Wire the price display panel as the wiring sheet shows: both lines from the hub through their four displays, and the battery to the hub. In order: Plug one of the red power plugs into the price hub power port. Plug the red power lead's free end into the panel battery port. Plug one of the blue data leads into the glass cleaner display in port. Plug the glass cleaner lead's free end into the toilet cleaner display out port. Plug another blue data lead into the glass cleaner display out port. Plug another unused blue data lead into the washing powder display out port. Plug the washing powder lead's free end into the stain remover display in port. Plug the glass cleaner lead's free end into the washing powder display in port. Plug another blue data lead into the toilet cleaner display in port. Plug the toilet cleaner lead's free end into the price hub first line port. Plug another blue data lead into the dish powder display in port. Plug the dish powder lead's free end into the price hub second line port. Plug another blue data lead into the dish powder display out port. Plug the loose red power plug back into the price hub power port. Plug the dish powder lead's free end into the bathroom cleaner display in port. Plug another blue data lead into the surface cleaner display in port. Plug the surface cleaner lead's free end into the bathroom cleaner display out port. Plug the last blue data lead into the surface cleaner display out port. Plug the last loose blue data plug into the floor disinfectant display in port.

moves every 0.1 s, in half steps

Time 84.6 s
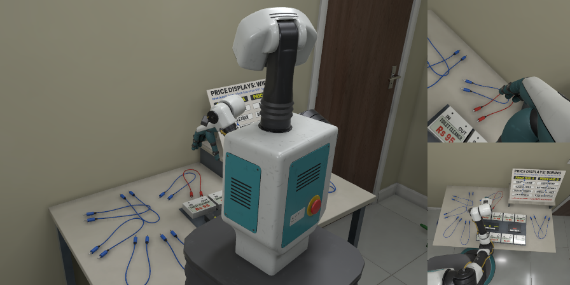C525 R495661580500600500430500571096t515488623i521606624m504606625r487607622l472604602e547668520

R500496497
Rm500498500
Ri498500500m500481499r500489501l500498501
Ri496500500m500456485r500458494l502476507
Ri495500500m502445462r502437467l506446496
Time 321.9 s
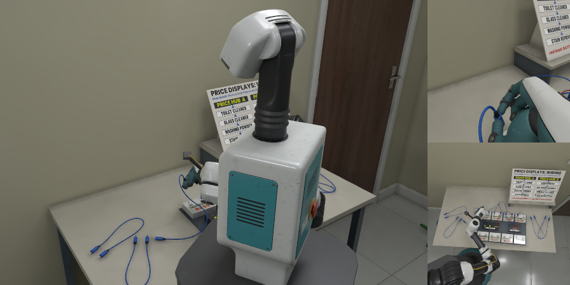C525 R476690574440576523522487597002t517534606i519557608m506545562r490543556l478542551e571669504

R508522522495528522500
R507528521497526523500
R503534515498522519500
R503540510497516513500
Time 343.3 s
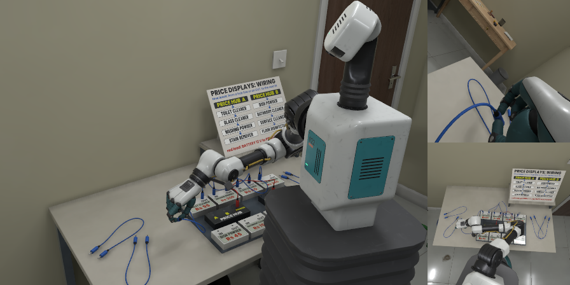C525 R473693519471595489436472429002t517534606i518557608m507545562r490543556l478542551e571650581

R507486495484534488500
R505486497483532489500
R504486498485532490500
R502486501485534490500
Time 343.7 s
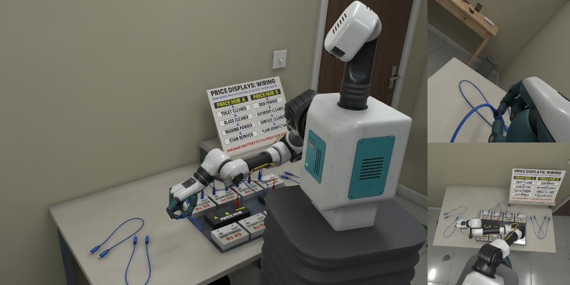C525 R475690519476596484419471450002t517534606i518557608m507545562r490543556l478542551e575653579

R500488503483536492500
R499488504482534494500
R501488506484534495500
R499488507484534495500
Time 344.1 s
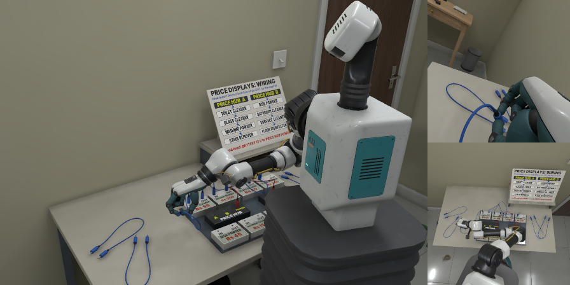C525 R475688520476595478408471476002t517534606i518557608m507545562r490543556l478542551e579655575

R501490508484534495500
R500490510482534496500
R500492513482536496500
R500492513484536498500
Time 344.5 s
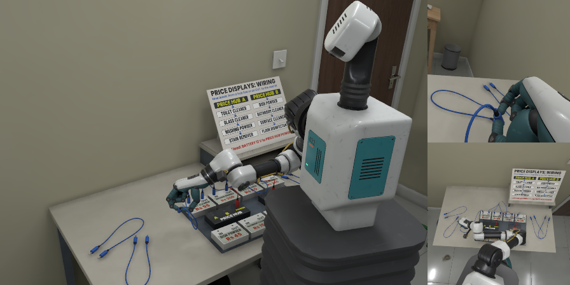C525 R475686523472592472404473507002t517534606i518557608m507545562r490543556l478542551e583658572

R502492514484534500500
R502492517483534502500
R504494518483534499500
R504494518483536499500
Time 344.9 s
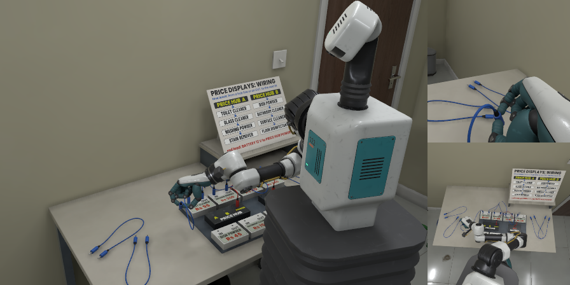C525 R475685527464588469409475534002t517534606i518557608m507545562r490543556l478542551e587659569

R504496518483536502500
R505496519483534505500
R508498522483534505500
R508498522483534505500
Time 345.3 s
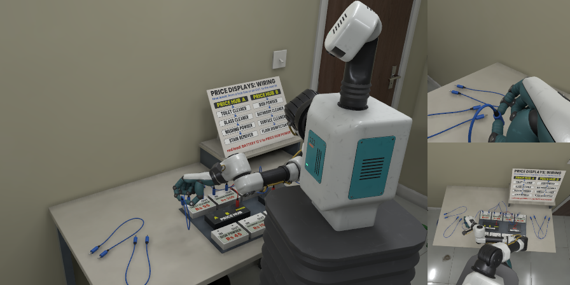C525 R477684532454583468422478558002t517534606i518557608m507545562r490543556l478542551e591660565

R510500523483536505500
R511502524485534506500
R515504527485534506500
R516504528485536509500
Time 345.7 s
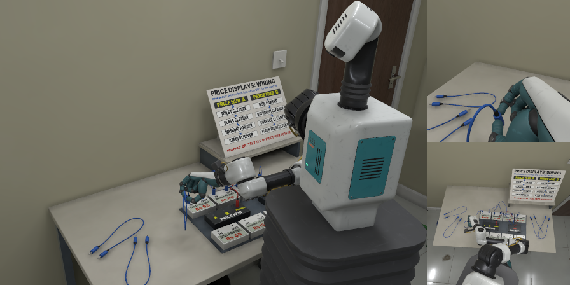C525 R479685539443577472440483578002t517534606i518557608m507545562r490543556l478542551e595661562

R519506528485536509500t500504499i501495497
R522510527485534509500
R526512528485534509500
R529516531487536510500t501505498i501494496
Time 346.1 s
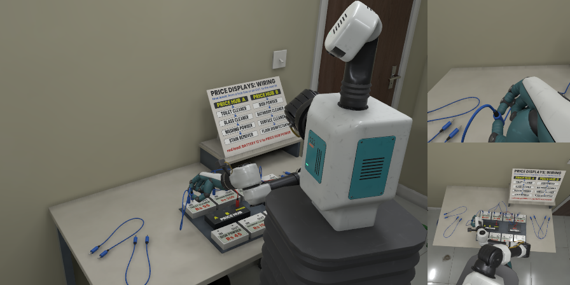C525 R483686545433571479459488590002t517534606i518557608m507545562r490543556l478542551e601660559

R535522533487536510500
R543530536487536510500
R549538538488534509500
R554548538491530505500
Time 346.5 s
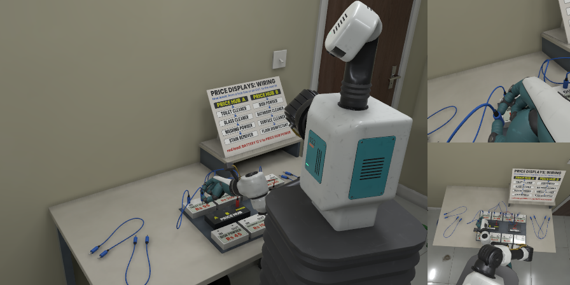C525 R493693554423564492487496599002t518534606i518557608m507545562r490543556l478542551e607658556

R551550532493524502500
R541546525496516499500
R524532514
R509514505
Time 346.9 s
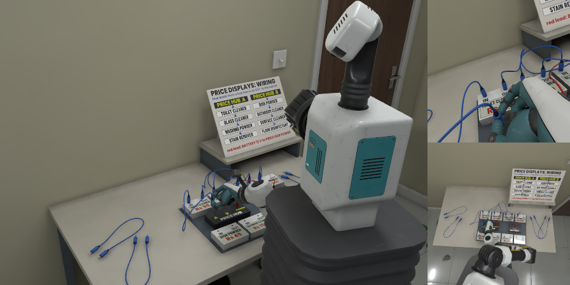C525 R501702559423564498496498600002t518534606i518557608m507545562r490543556l478542551e612655556

hold
hold
hold
hold
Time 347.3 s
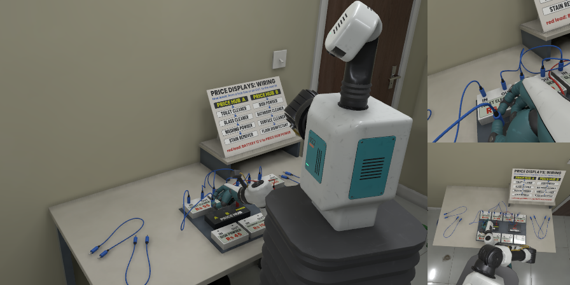C525 R501702559423564498496498600002t518534606i518557608m507545562r490543556l478542551e612654556

hold
hold
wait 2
R499506502497502500500
R499516507
